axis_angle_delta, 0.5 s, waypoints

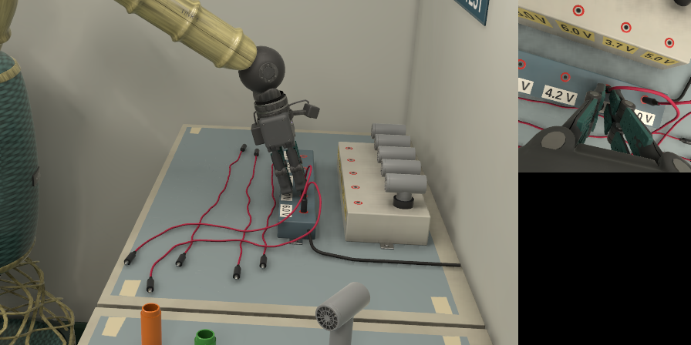R 772 -287 66, 29 -3 -96, -9 -100 0, 10. Camera 644 -1654 627, 4 93 -37, 100 -3 3

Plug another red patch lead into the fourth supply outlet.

position: 0.0 0.0 0.1; rotation: 0.10 0.99 -0.02 1.5; gripper: 0.0
